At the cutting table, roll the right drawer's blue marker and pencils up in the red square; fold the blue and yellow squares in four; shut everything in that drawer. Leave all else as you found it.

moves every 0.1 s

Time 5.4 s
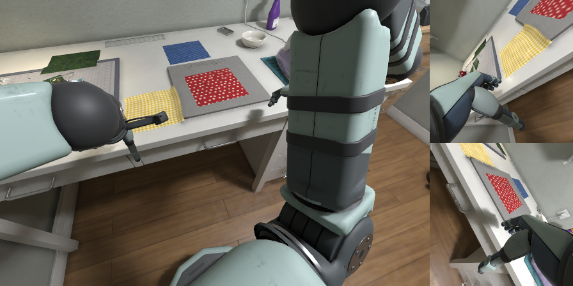C553 R550594351499600500443500582081t513490603i518589604m503590605r489590602e528510301 L445586315499600501557501418081t513510603i518411604m503411605r489410602e433510238 E465552

R500499499 L500499499
R500498499 L500498499
R500494498e500495501 L500494498e500495501
R500487498e500488501 L500488498e500488501
R499481498e500482501 L500482498e500482501
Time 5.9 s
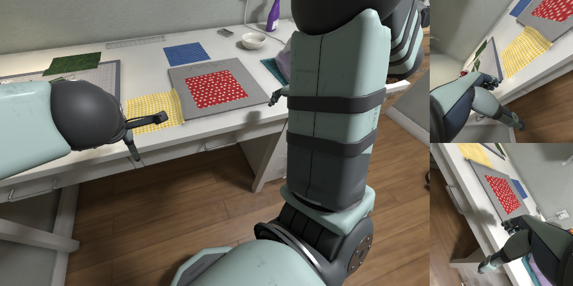C553 R550594350499600500443500582081t513490603i518589604m503590605r489590602e528511301 L445585315499600500557501418081t513510603i518411604m503411605r489410602e433511238 E465552

R499477499e500479500 L500478499e500480501
R500473499e499478498 L500473499e500478499
R500474499e499478498 L500474499e501478499
R500477498e500479500 L500477498e500479500
R500478499e500479501 L499478498e500479501
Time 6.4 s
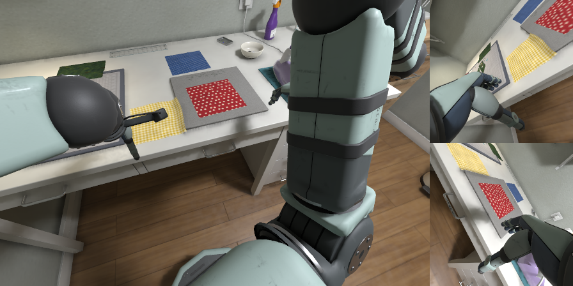C553 R550592351499600500443500582081t513490603i518589604m503590605r489590602e528510300 L445584315499600501557501418081t513510603i518411604m503411605r489410602e434511237 E465552

R500478499e500480501 L499479499e500479501
R500478499e499480501 L500478499e500480501
R500479498e499480501 L500479499e500480501
R500479498e500480501 L500479498e500480501
R500479498e500480501 L500479498e500480501
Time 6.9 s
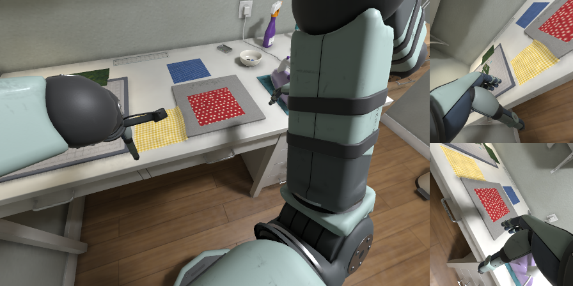C553 R550592351499600500443500582081t513490603i518589604m503590605r489590602e528509300 L445584315499600500557501418081t513510603i518411604m503411605r489410602e434510237 E465552

R499478499e500480501 L500478498e500480501
R499478499e500479501 L500479499e500480501
R500479499e500480501 L499480499e500480501
R500480498e500480502 L499481499e500480502
R500479498e500480502 L500479498e500480501
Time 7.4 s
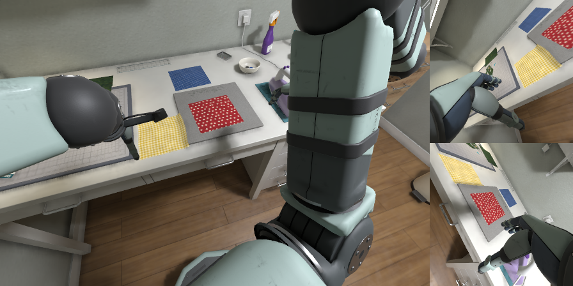C553 R550593351499600500443500582081t513490603i518589604m503590605r489590602e528509300 L445584315499600501557501418081t513510603i518411604m503411605r489410602e434510237 E465552

R500478498e500480501 L500478498e500480501
R500478499e500480501 L500478498e500480501
R499482499e500481503 L500482498e499481503
R499488498e501484505 L500488498e499484504
R500493498 L500494499
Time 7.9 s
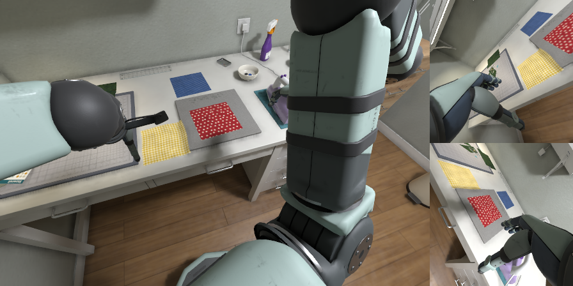C553 R550594351499600500443500582081t513490603i518589604m503590605r489590602e528511301 L445586315499600501557501418081t513510603i518411604m503411605r489410602e433511238 E465552

hold
hold
hold
hold
hold
B501502494
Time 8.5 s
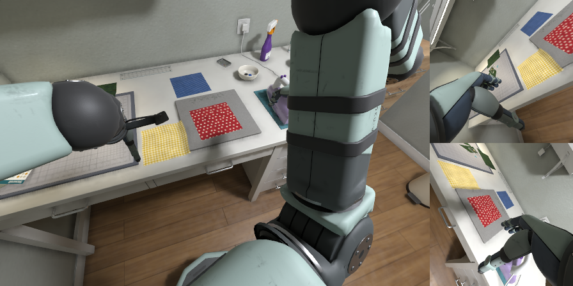C553 R550594350499600500443500582081t513490603i518589604m503590605r489590602e528510301 L445586315499600500557501418081t513510603i518411604m503411605r489410602e433510238 E465552

B503506479
R499499499 B505512462
B508517447
B509520439
B510520436
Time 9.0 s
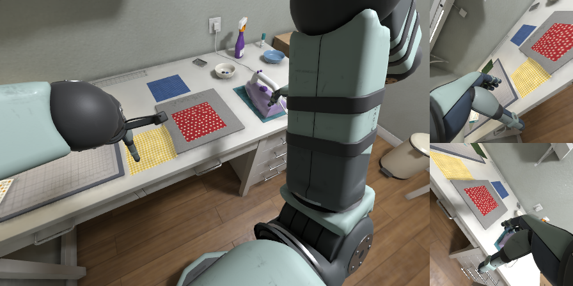C553 R550594351499600500443500582081t513490603i518589604m503590605r489590602e527510301 L445586315499600501557501418081t513510603i518411604m503411605r489410602e434510236 E465552

B509519439
L501499499 B507515449
B505511464
B503505484
hold
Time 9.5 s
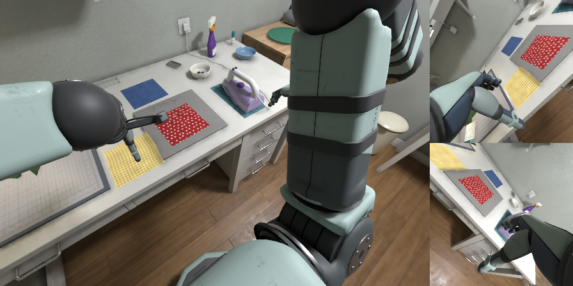C553 R550594351499600500443500582081t513490603i518589604m503590605r489590602e528510301 L446586315499600500557501418081t513510603i518411604m503411605r489410602e434510238 E465552

hold
hold
R500499498
hold
hold
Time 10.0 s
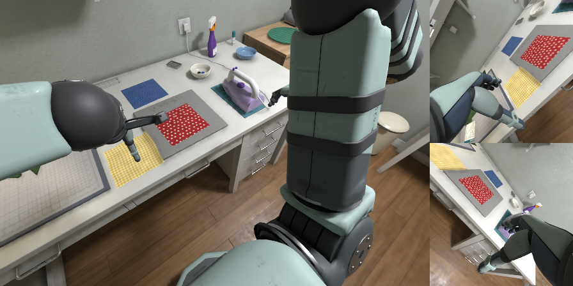C553 R550594350499600500443500582081t513490603i518589604m503590605r489590602e528510301 L445585315499600501557501418081t513510603i518411604m503411605r489410602e433510238 E465552

hold
hold
R494506499t500501500i500499500m500499500r500499500 L496500496500501500500
R487514499501500501500t500506502i500497501m500498500r500497500 L491501494
R480521499502500501500t500501500i500499500m500499500r500499500 L485501492500502500500
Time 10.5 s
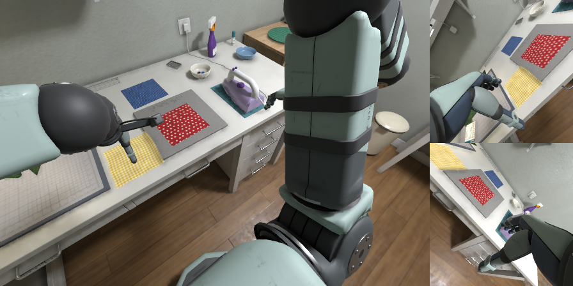C553 R547598351498600501444499583081t513492604i518587605m503588605r490588602e526511302 L443586313499600500556501417081t513510603i518411604m503411605r489410602e431510237 E465552

R475525499502500501500t500503501i500497501m500496500r500496500 L481502490500503500500
R471529499502500501500t500507501i500496501m500498500r500496500 L478502489500503500500
R470531499502500501500t500516502i500491502m500496500r500494500 L477502488500503500500
R470532499503500501500t500503500i500497500m500498500r500499500 L476502487500503500500
R470532498503499502500t500500499i500497499m500495500r500497500e483521518 L476502488501504500500
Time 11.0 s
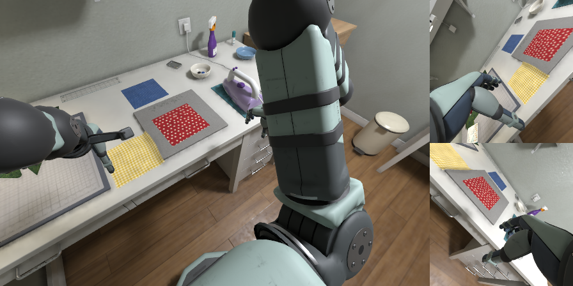C553 R532615351497600504444495582068t513502605i518580606m503584605r490583602e520518309 L431587308499600500551501414081t513510603i518411604m503411605r489410602e422511230 E465552

R472530497503500502500t500497499i500499499m500495500r500496500 L477502488500504500500
R473529496502500502500t500501499i500497499m500495500 L477502487500504500500
R474528495502500502500t500503500i500496500m500495500r500495500 L477502488500503500500
R475526494503500502500t500504500i500495500m500495500r500495500 L476502488500503500500
R477525493503500501500t500505500i500495500m500495500r500495500 L476502488500503500500
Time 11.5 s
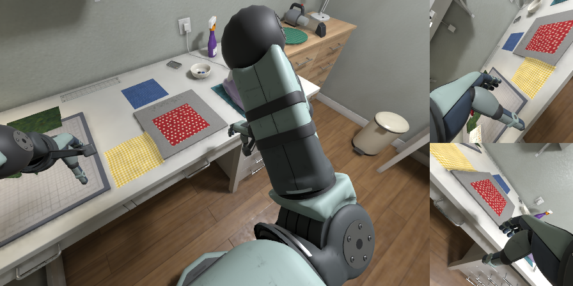C553 R518630349494599509444489582060t513503605i518575605m503577605r490576602e512529316 L419589302499600500546501411081t513510603i518411604m503411605r489410602e411513221 E465552

R479524492503500501500i500495500m500495500r500495500 L477503487500504500500
R480524490503500502500t500504500i500496500m500495500r500495500 L477503487500504500500
R481523488504499504500t500507500i500495500m500498500r500496500 L477502488500503500500e480512483
R483522486507498506500t501519498i500489499m500495499r500497500 L477502489500503500500
R485521485510498508500t500501500i500498500m500498500r500498500e553538538 L478502489500504500500
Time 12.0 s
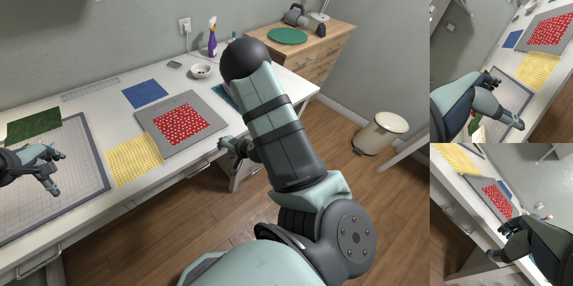C553 R508643344487598517443479580039t513516604i518565605m504570605r490570602e513542325 L406591297500600500539500408081t513510603i518411604m503411605r489410602e402519212 E465552

R488518487510498508500t500502500i500498500m500498500r500498500e569545537 L482501490500503500500
R492515489508499507500t499493501i500504501m500498501e573548527 L486500492500502500500
R493513490508499506500t500498500i500501500m500499500e581554515 L486501492500502500500
R490512490508498506500m500497500r500498500e582561501 L485502492500502500500
R490510492508498506500i500499500e572561488 L485501492500502500500
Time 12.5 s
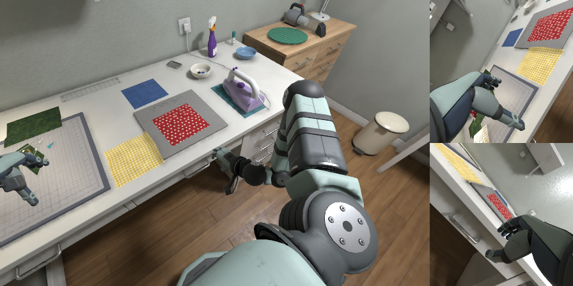C553 R501651339476592530446461575043t513512605i518567605m504568605r490568602e552570336 L397592292500600500535500406081t513510603i518411604m503411605r489410602e396523204 E465552

R492510493508499506500m500499500r500499500e557559480 L485501492500502500500
R493510492508499505500t500501500r500498500e540555477 L485502492500502500500
R493509492509498505500t500507500i500497500m500498500e526548477 L486501492501502500500
R491509492508498506500t500501500i500499500e519542477 L486502493500502500500
R491510491508498506500t500506500i500496500r500498500e514540476 L485502492500503500500
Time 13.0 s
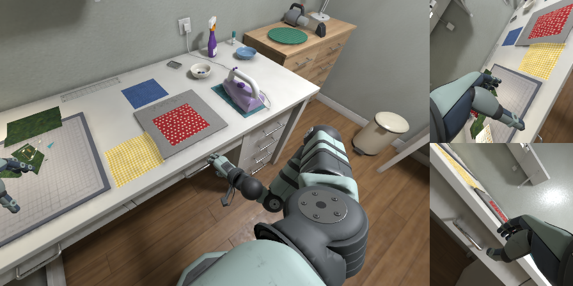C553 R497656337466584542449446567038t513515605i518565605m504565605r490566602e573597324 L390593289500600500532500405081t513510603i518411604m503411605r489410602e393527199 E465552

R491512490509498507500t500499500i500499500m500499500e510540474 L482502491500503500500
R490513488510498508500t500501500i500498500m500499500e505540473 L480501490500503500500
R490513488510499508500t500499500m500498500r500499500e501536474 L480501490500503500500
R491512489509499507500r500498500e498531476 L482502490500503500500
R493509491508499506500e497522482 L486502492
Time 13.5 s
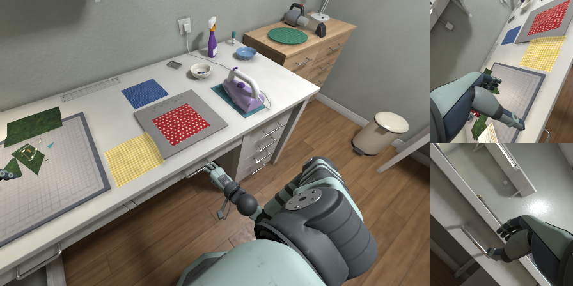C553 R491662332455571555455429555035t513516605i518563605m504563605r490564602e575616311 L380594285500600500526500404081t513510603i518411604m503411605r489410602e390532194 E465552

R495506492506499505500e498516486 L489501494500501500500
R498503495 L495499497
R500501498t500501500 L499499498
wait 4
R501499499 L501499499
hold
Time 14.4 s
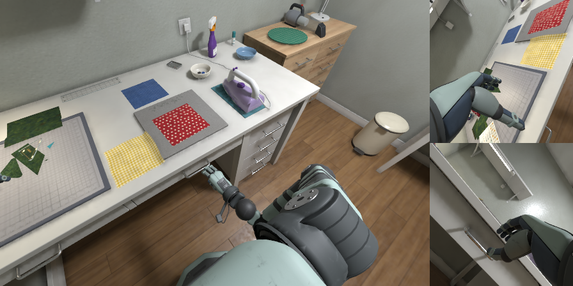C553 R490663331453567557458426552034t513516605i518563605m504563605r490563602e575621307 L377595283500600500526500403081t513510603i518411604m503411605r489410602e390533192 E465552

R501499499
L501499499
hold
E502500
E516500
E538499
E554499
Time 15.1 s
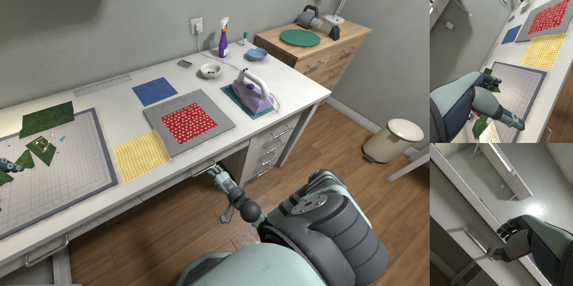C552 R499663331458567561462426555034t513516605i518563605m504563605r490563602e581621300 L383595294500600500517500402081t513510603i518411604m503411605r489410602e387533202 E470552

E550499
hold
hold
hold
hold
hold
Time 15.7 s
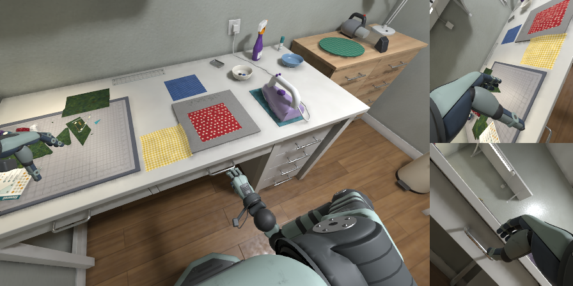C552 R513663329467567566470426560034t513516605i518563605m504563605r490563602e590621287 L393595309500600500503500400081t513510603i518411604m503411605r489410602e384533218 E478552

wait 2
R499502502
R497504506e499503499
R495507510e498505496
R494509512e497506496
R493511514e495507497
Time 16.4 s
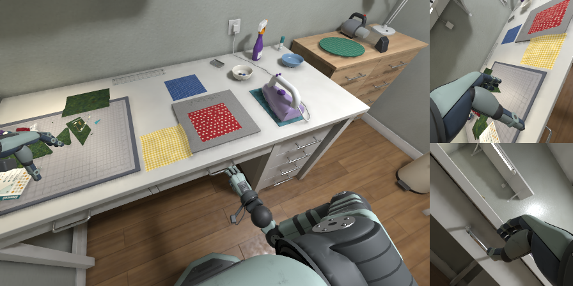C552 R511666333467567567470426560034t513516605i518563605m504563605r490563602e589622286 L393594309500600500503500400081t513510603i518411604m503411605r489410602e384533218 E478552

R493513516e492507500
R493513516e490506503
R493513516e489506504
R493513514
R494512512
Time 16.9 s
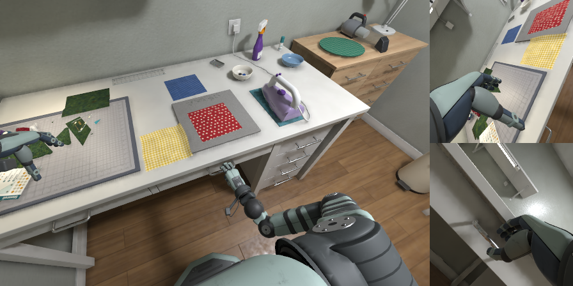C552 R507673342467567567470426560034t513516605i518563605m504563605r490563602e584626287 L393594309500600500503500400081t513510603i518411604m503411605r489410602e384533218 E478552

R496509509
R497507506
R498503503
R500500501
hold
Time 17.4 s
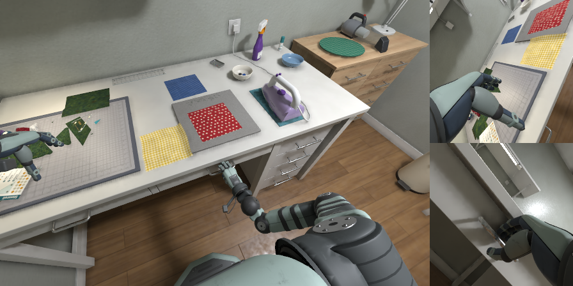C552 R506676345467567567470426560034t513516605i518563605m504563605r490563602e581628288 L393594309500600500503500400081t513510603i518411604m503411605r489410602e384533217 E478552

hold
Rt500502500i500498500m500499500r500498500
Rt500505500i500495500m500495500r500495500
Ri500495500r500495500
Rt500505500i500495500m500495500r500495500
Rt500505500i500495500m500495500r500495500
Ri500495500m500495500r500495500
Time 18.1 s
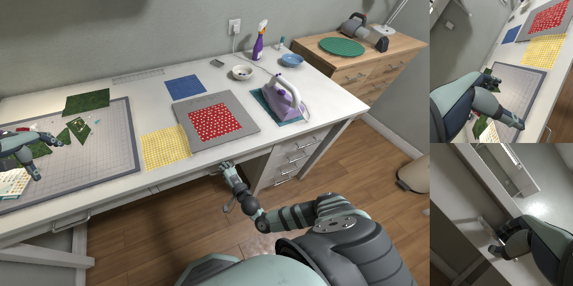C552 R506676345467567567470426560022t513522605i517556605m504557605r490556602e581627288 L393594309500600500503500400081t513510603i518411604m503411605r489410602e384533218 E478552

Rt500504500i500495500m500495500r500495500
Rt500504500i500494500m500495500r500495500
Rt500505500i500494500m500495500r500495500
Rt500505500i500494500m500495500r500495500
Rt499505500i500494500m500495500r500495500
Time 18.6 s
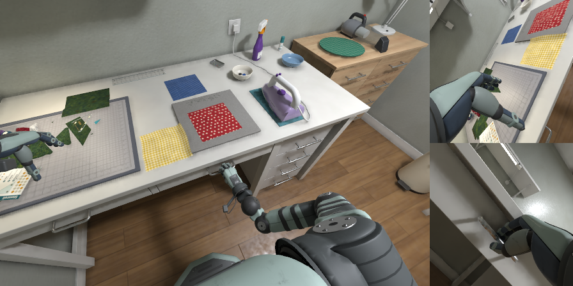C552 R506676345467567567470426560008t513528605i518548606m504549605r490549602e581627288 L393594309500600500503500400081t513510603i518411604m503411605r489410602e384533218 E478552

Rt499505500i500495500m500495500r500495500
Rt500505500i500499499m500495500r500494500
Rt500502499i500496498m500500499r500499499
Rt502515493i499488495m500497497r500496498
Rt504528485i498480491m500493495r501494497
